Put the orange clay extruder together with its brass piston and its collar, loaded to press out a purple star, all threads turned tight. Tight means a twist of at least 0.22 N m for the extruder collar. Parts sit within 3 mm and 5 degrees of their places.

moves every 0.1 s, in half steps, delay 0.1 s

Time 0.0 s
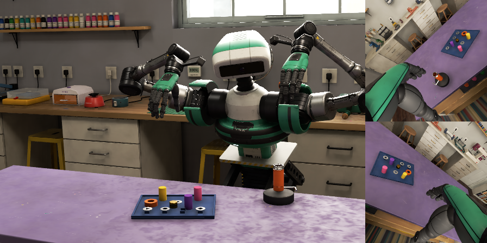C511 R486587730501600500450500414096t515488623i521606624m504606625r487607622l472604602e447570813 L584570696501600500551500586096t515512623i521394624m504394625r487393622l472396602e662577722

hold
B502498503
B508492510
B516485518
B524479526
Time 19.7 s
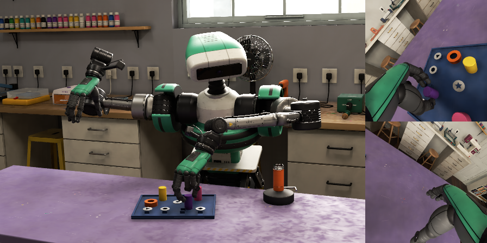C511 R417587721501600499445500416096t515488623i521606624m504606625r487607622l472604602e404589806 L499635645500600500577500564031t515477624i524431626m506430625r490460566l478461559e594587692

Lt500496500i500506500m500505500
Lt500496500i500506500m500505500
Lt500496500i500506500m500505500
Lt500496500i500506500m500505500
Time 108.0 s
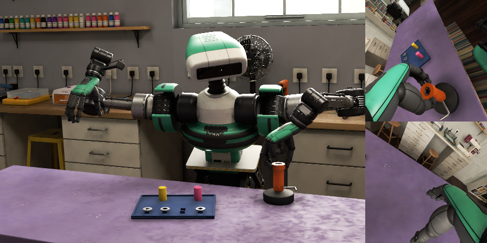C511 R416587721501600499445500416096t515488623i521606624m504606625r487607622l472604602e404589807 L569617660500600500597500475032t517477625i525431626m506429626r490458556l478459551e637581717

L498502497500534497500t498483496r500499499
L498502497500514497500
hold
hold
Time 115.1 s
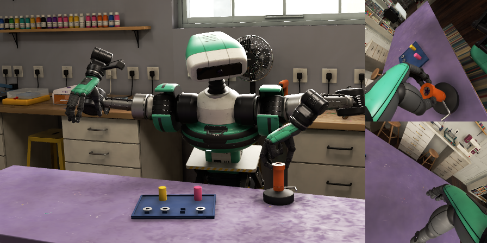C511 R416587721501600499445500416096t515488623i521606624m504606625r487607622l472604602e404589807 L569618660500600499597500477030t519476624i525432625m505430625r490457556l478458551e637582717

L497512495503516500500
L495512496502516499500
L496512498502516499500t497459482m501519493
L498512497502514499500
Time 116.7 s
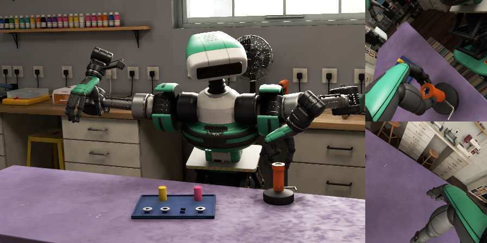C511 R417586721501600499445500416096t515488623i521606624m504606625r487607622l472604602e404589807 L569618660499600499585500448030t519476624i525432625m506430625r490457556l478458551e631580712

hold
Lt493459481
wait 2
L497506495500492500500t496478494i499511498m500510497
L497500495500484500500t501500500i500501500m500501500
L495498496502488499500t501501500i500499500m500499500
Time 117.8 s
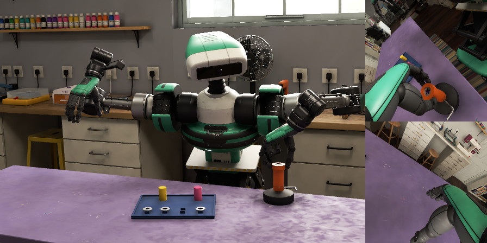C511 R416587721501600499445500416096t515488623i521606624m504606625r487607622l472604602e404589807 L569617660500600500589500455036t520479624i524429626m506428625r490457556l478458551e632580713

L496480498t497514500i500484500m500487500r500501504l500501503
L497464500500492500500t497516500i500483500m500483500r500502507l501502506
L497450500500484500500t497516500i500483500m500482500
L500444503500476500500t498515500i500485500m500483500r500500504l500500503
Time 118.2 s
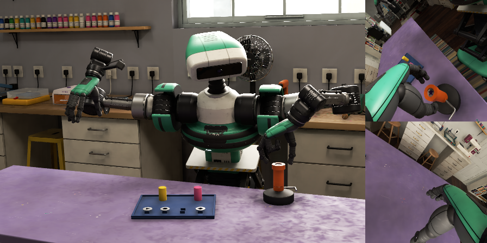C511 R416587721501600499445500416096t515488623i521606624m504606625r487607622l472604602e404589807 L569612660500600500590500457061t517491625i524415626m506415626r490458560l478460554e632579713

L502446506500470500500t499510500i500491500m500491500r500500502l500500502
L505450514500466500500r500500502l500500502e533500536
L507452520500466500500e534498542
L508456526500466500500e535510539
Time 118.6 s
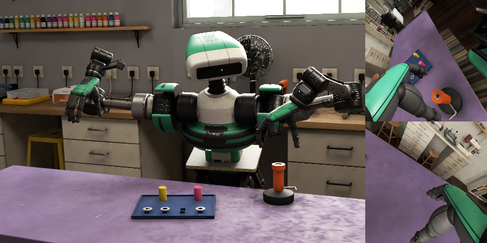C511 R416587721501600499445500416096t515488623i521606624m504606625r487607622l472604602e404589807 L570600662500600499597500477091t515506625i524401626m506400626r490459564l479460558e636577717

L510462528501468502500r500501501l500501501
L509470523500476500500
L507480517502488499500
L500492507502496499500
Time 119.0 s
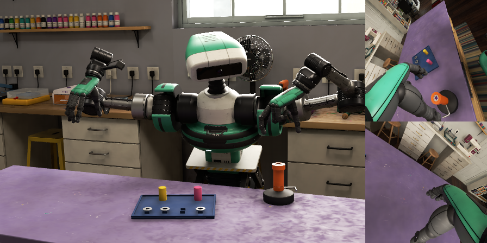C511 R417587721501600499445500416096t515488623i521606624m504606625r487607622l472604602e404589807 L572591668500600499600500500091t515506625i524401626m506400626r490460566l478461560e641578723

L497500500
L496502498500500500500
hold
hold
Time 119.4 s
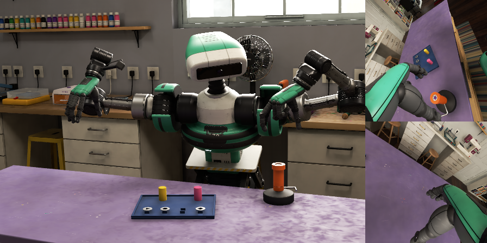C511 R416587721501600499445500416096t515488623i521606624m504606625r487607622l472604602e404589807 L573590669500600500600500502091t515506625i524401626m506400626r490460566l478461560e641578724

hold
hold
hold
hold
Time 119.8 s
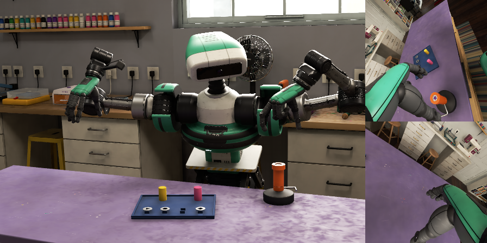C511 R416587721501600499445500416096t515488623i521606624m504606625r487607622l472604602e404589807 L573590669500600499600500502091t515506625i524401626m506400626r490460566l478461560e641578724

hold
hold
hold
hold
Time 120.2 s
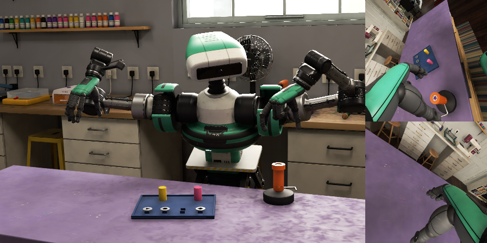C511 R416587721501600499445500416096t515488623i521606624m504606625r487607622l472604602e404589807 L573590669500600500600500502091t515506625i524401626m506400626r490460566l478461560e641578724

done
